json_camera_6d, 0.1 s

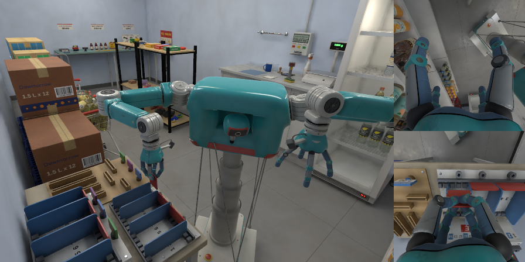R -166 171 858, -3 91 42, -8 41 -91, 3, tips 0 -7 121, 7 0 123, 0 9 122, -8 0 122. L 321 113 681, -3 89 45, -96 -16 24, 126, tips 0 73 123, 73 0 123, 0 -73 123, -73 0 123. Base. Camera 1485, 3 -89 -45
{"right": {"position": [-0.166, 0.171, 0.858], "rotation": [0.997, 0.061, -0.055, -0.076, 0.412, -0.908], "gripper": 0.003, "thumb": [0.000, -0.007, 0.121], "index": [0.007, 0.000, 0.123], "middle": [0.000, 0.009, 0.122], "ring": [-0.008, 0.000, 0.122]}, "left": {"position": [0.321, 0.113, 0.681], "rotation": [-0.288, 0.419, -0.861, -0.957, -0.158, 0.244], "gripper": 0.126, "thumb": [0.000, 0.073, 0.123], "index": [0.073, 0.000, 0.123], "middle": [0.000, -0.073, 0.123], "ring": [-0.073, 0.000, 0.123]}, "base": [0.000, 0.000, 0.000]}

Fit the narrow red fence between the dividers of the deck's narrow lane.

{"right": {"position": [-0.166, 0.182, 0.864], "rotation": [0.997, 0.061, -0.056, -0.076, 0.412, -0.908], "gripper": 0.000, "thumb": [0.000, 0.013, 0.105], "index": [-0.027, 0.000, 0.092], "middle": [0.000, -0.023, 0.095], "ring": [0.024, 0.000, 0.094]}, "left": {"position": [0.321, 0.113, 0.681], "rotation": [-0.288, 0.419, -0.861, -0.957, -0.158, 0.244], "gripper": 0.126, "thumb": [0.000, 0.073, 0.123], "index": [0.073, 0.000, 0.123], "middle": [0.000, -0.073, 0.123], "ring": [-0.073, 0.000, 0.123]}, "base": [0.000, 0.000, 0.000]}
